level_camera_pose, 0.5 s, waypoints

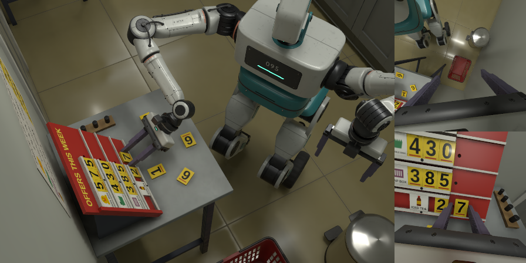R -204 1410 696, -72 58 -38, -46 0 89, 48. L 426 1153 554, 0 100 0, 83 0 -56, 128. Camera 1464, 2 87 49, 100 -2 0
R449852424428558462454500589048 L607788389500600500583500444128

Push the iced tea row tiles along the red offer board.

R456853412427557462453500589048
